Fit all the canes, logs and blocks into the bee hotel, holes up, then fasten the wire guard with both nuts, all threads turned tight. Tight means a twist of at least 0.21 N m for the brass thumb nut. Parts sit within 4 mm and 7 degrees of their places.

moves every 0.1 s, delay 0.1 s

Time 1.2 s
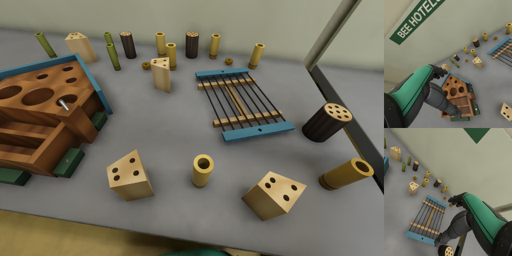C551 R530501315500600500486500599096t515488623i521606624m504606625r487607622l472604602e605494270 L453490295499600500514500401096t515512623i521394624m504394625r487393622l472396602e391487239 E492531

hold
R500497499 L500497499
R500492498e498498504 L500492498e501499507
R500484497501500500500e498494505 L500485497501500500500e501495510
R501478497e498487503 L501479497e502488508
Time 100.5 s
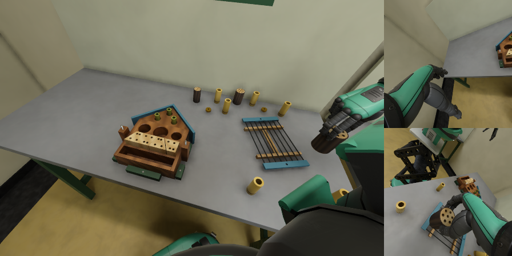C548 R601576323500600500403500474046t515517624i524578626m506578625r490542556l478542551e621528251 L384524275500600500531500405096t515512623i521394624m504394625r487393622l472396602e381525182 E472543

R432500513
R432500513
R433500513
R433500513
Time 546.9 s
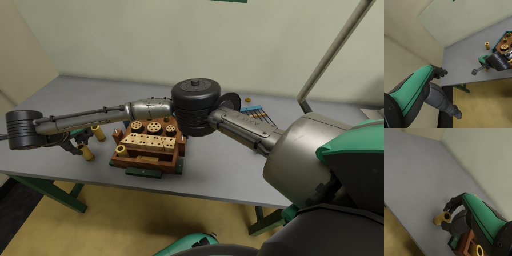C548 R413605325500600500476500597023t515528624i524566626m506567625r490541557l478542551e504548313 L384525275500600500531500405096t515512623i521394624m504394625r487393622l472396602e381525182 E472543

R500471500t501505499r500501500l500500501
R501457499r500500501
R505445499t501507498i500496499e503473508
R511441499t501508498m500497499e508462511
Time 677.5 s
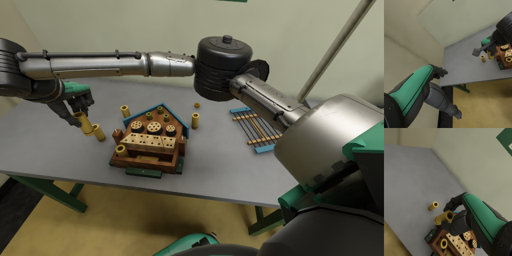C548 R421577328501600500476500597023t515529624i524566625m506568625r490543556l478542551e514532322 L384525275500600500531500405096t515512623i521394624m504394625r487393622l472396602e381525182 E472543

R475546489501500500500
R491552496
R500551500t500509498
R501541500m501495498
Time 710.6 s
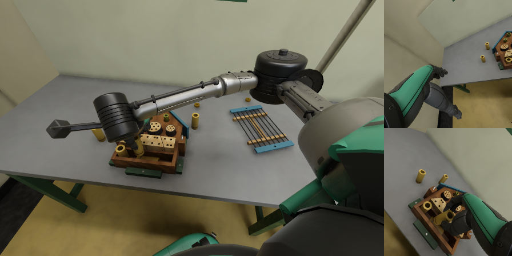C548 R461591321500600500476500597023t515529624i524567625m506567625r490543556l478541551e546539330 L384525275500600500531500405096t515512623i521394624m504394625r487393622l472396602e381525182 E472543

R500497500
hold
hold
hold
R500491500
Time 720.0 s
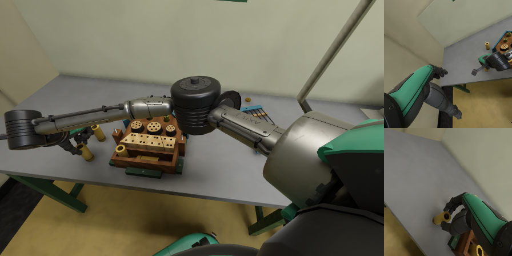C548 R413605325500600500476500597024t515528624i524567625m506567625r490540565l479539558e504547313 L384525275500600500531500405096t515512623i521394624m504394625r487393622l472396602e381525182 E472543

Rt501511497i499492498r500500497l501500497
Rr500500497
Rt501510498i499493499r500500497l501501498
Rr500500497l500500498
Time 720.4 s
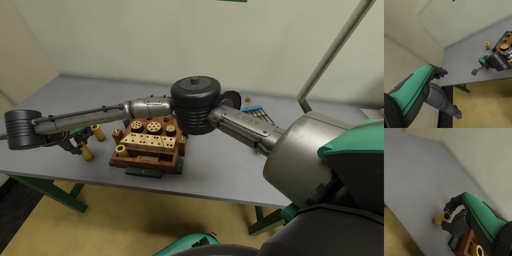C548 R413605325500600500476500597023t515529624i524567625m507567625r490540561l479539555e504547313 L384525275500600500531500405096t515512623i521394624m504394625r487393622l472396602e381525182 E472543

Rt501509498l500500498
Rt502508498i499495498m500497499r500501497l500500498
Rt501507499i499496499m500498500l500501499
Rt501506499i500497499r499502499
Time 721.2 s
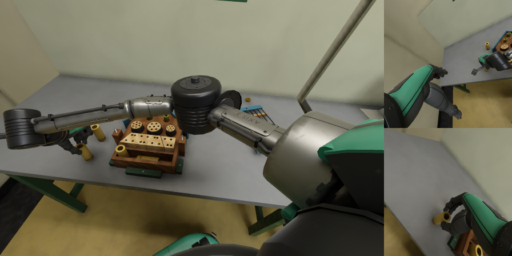C548 R413604325500600500476500597024t515528625i524567626m507567625r490542558l478541553e504547313 L384525275500600500531500405096t515512623i521394624m504394625r487393622l472396602e381525182 E472543

R500457500t501504499l501499502
R504444499t501508498i499496499m499497499r500500501l501500501e503474507
R512440498t501511497i499494499m499496499r500501498l500500499e509465511
R532453497t501512497l500501498e526467520
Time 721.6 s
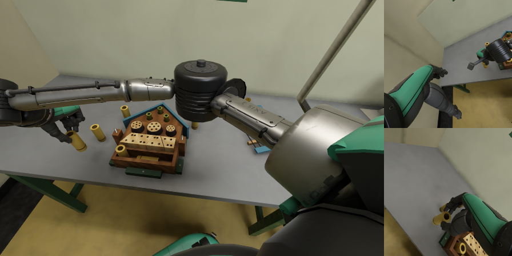C548 R414586324499600500476500597024t515528624i523567625m506566625r490541560l479540555e505540315 L384525275500600500531500405096t515512623i521394624m504394625r487393622l472396602e381525182 E472543

R552472497i499493498m500496499r500501497e542480526
R565488496r500501497l500501498e554494527
R568496496t501510498l500501498e557501523
R567502495e557504518
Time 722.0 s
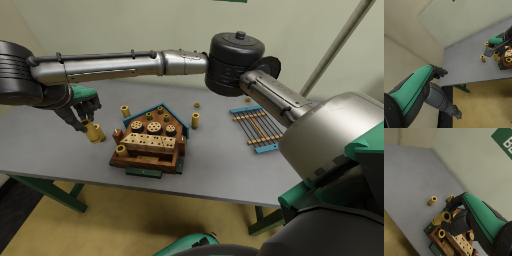C548 R434575323499600501476499597023t515528624i523567625m506566625r490543557l478541552e519531324 L384525275500600500531500405096t515512623i521394624m504394625r487393622l472396602e381525182 E472543

R563505495e555505512
R552510496t501510498i500494499m500497499e547506507
R539515497t501509498i500495499e536507503
R523517498e521508501
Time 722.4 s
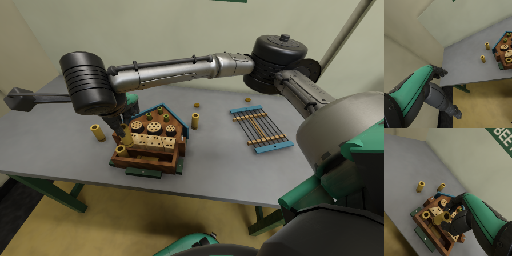C548 R458578321499600500476499597023t515528624i524567625m506566625r490543556l478542551e542533330 L384525275500600500531500405096t515512623i521394624m504394625r487393622l472396602e381525182 E472543

R510512500t500507498i499496499m500498499e509505500
R502508500t500506498
R501505500m500499500r500500501l501499501
Rm500498500
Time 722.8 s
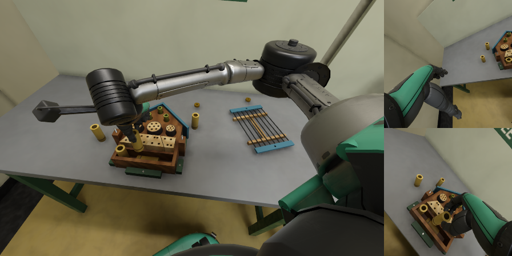C548 R462582321500600500476500597023t515528624i524567625m506566625r490543556l478542551e548535330 L384525275500600500531500405096t515512623i521394624m504394625r487393622l472396602e381525182 E472543

Rt501509498i499494498m500497499
Rt502511498m500496499
Rr500500499l500501499
Ri499493499m500496499
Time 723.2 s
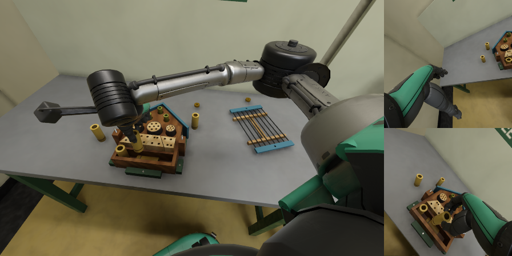C548 R462582321500600500476500597023t515529624i524567625m506566625r490543557l479541552e548535330 L384525275500600500531500405096t515512623i521394624m504394625r487393622l472396602e381525182 E472543

hold
R500500500t501508498i499494499
R500502500501500500500t501507498i499495499m500498499
R501505500501500499500t501505499i499496499
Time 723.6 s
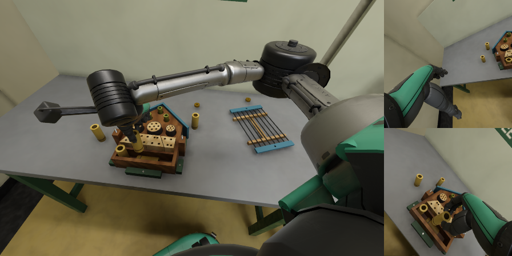C548 R462582321500600500476500597023t515528624i524567626m506566625r490543556l478542551e548535330 L384525275500600500531500405096t515512623i521394624m504394625r487393622l472396602e381525182 E472543

R501509499t501504499i499497499m501499500r500500501l500499501
R500512500r500499502l501499502
R499512500i499496499r500499503
R497511500t501505499m500498499l501499502
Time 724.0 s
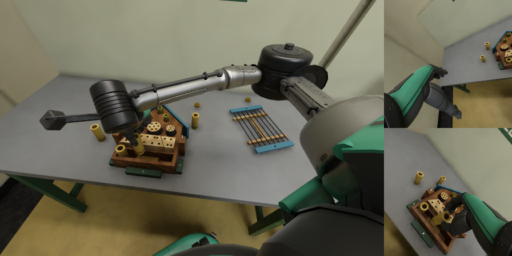C548 R462586321501600501476500597024t515528624i524567626m507567625r490542558l479541552e547537330 L384525275500600500531500405096t515512623i521394624m504394625r487393622l472396602e381525182 E472543

R497508500t501506499
R498505500t501507499
Rr500501499l500500499
Ri500495499l500501499
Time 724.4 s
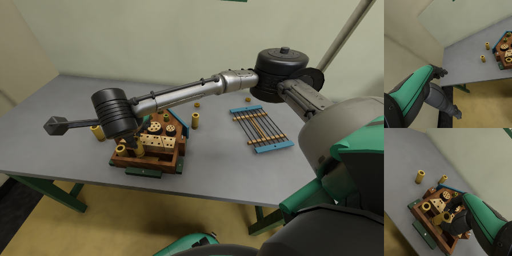C548 R461589321501600501476500597024t515528625i523567626m507567625r490542559l479540554e546539330 L384525275500600500531500405096t515512623i521394624m504394625r487393622l472396602e381525182 E472543

hold
Rt500506498i500496499
Rt500505498i499497499
Rt500504499m500499500r500499501l500499501
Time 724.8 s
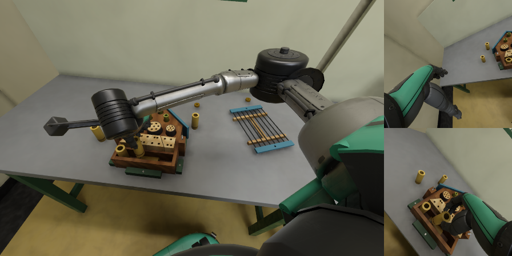C548 R461589321501600501476500597024t515528624i524567626m507567625r490542558l479541553e546539330 L384525275500600500531500405096t515512623i521394624m504394625r487393622l472396602e381525182 E472543

Rt501506499i499496499m500498499
R500500500499500501500t501510498i499494499m500496499r499500500
R501501500t501511498r499501498l500501499
R501504500499500501500l500501498
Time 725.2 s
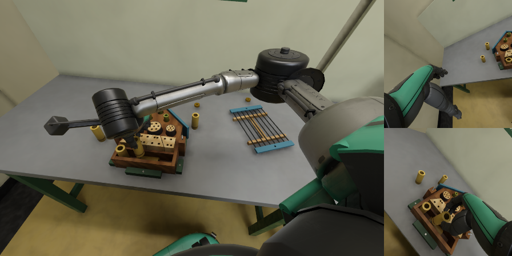C548 R461589321500600500476500597023t515528624i524567626m507566625r490542559l478540554e547539330 L384525275500600500531500405096t515512623i521394624m504394625r487393622l472396602e381525182 E472543

R501507500t501509498r500501498
R500508500t501507498i499495499m500498499
R500507500t501505499i500496499
Rt501504499i500497499m500499500r500499501l501500501
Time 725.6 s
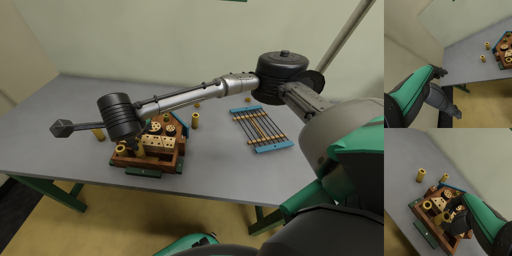C548 R462592321499600499476501597024t515528624i524567626m507567625r490543557l478541552e547540330 L384525275500600500531500405096t515512623i521394624m504394625r487393622l472396602e381525182 E472543

R500501500t501504499r500499502l501499502
Rt501504499r500499503
Rm500498499l500499502
Rt501506499i499496499
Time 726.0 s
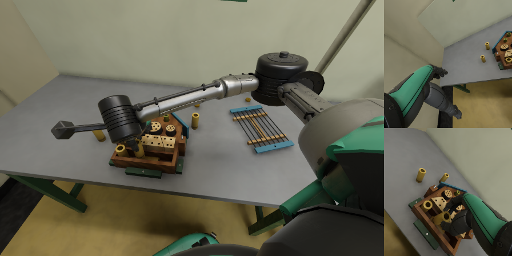C548 R462593321499600499476500597024t515527624i524567625m507567625r490542559l479540554e547541330 L384525275500600500531500405096t515512623i521394624m504394625r487393622l472396602e381525182 E472543

hold
R500500500t501508498m500498499r500500499l501501499
R500504500i499495499r500501498
R500509500l500501498
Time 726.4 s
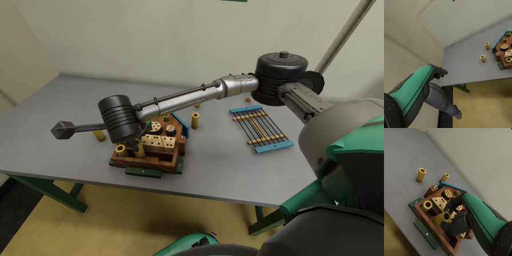C548 R462593321499600499476500597024t515528624i524567625m507567625r490542560l479540554e547541330 L384525275500600500531500405096t515512623i521394624m504394625r487393622l472396602e381525182 E472543

R500515500m500497499e499504499
R500517500t501508498r500500498e499504499
R500511499l500500499
Rt501509498m500496499
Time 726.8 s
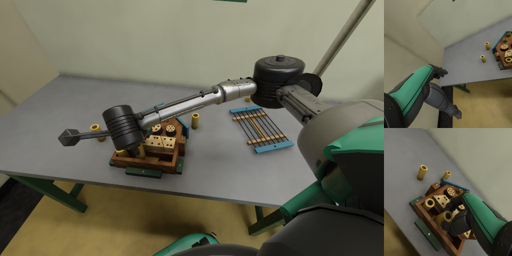C548 R461599321499600499476500597023t515528624i524567626m507567625r490542557l478541553e547542329 L384525275500600500531500405096t515512623i521394624m504394625r487393622l472396602e381525182 E472543

Ri499494499r500501499l500501499
R500501501
hold
hold
hold
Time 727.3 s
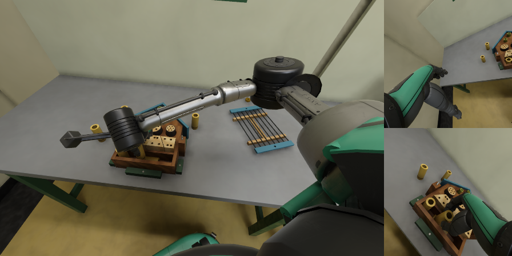C548 R461599321499600499476500597023t516528624i523566626m507566625r490543556l478542551e547543329 L384525275500600500531500405096t515512623i521394624m504394625r487393622l472396602e381525182 E472543

Rt500507498i500496498m500498499
Ri500496499
Rt500507499r500499501l501499501
R500499500t501510498i499495499m499496499
R500495500t501512497i499493498m499495499l501500500
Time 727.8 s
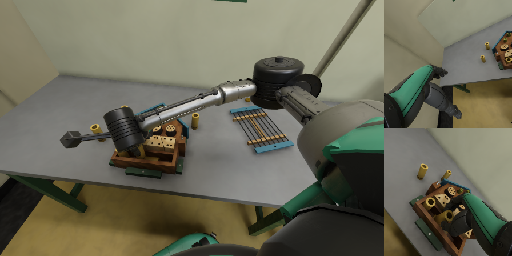C548 R461599321499600499476501597024t515528624i524566626m507567625r490543557l478541552e547543329 L384525275500600500531500405096t515512623i521394624m504394625r487393622l472396602e381525182 E472543

R500489500r499501499
R500481500t501510497i499494498m500496499
R501478499t501509498i499495499l500500499
R500482499t501508498m500497499r500500499
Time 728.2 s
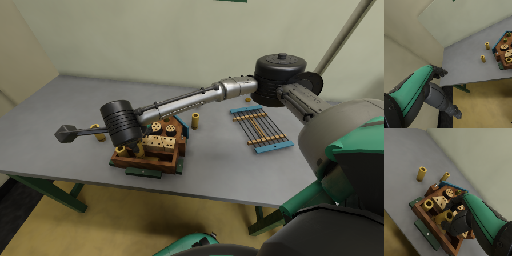C548 R461594321499600499476500597023t515529624i524566625m506566625r490543557l478542552e547541329 L384525275500600500531500405096t515512623i521394624m504394625r487393622l472396602e381525182 E472543

R500489500
R500494500
R500497500t500507498
hold
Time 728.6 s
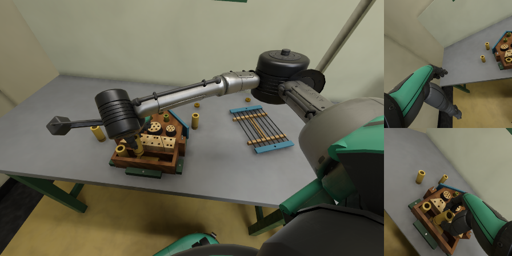C548 R462590321499600499476500597023t515528624i524567626m506566625r490543556l478542551e547539330 L384525275500600500531500405096t515512623i521394624m504394625r487393622l472396602e381525182 E472543

Rl500500501
Rr500500501
Rt501509498
Rr500501500l501500500
Ri499494498r500500499
R500498500
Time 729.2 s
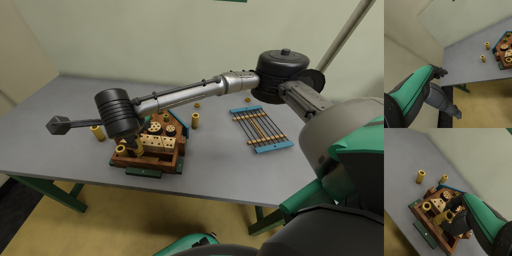C548 R461590321499600499476500597023t515528624i524566626m506566625r490543557l478542552e547539330 L384525275500600500531500405096t515512623i521394624m504394625r487393622l472396602e381525182 E472543

R500491500
R498482500t501510498e498490501
R487471501t501511498m501496499e487485501
R471464502e471483499
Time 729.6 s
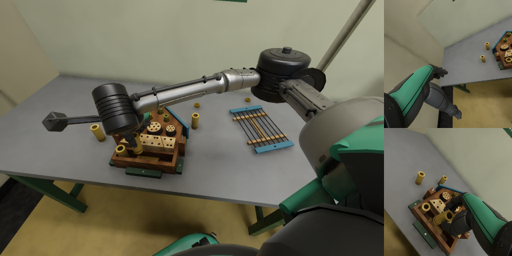C548 R461587321499600499476501597023t515528624i524566625m506566625r490543556l478542551e547538330 L384525275500600500531500405096t515512623i521394624m504394625r487393622l472396602e381525182 E472543

R452473503e454487495
R438486504t501509498m500497499e444491490
R431496504t501508498i499495499e440496484
R431501504501500500500t501506498i499496499m500498499e440498478
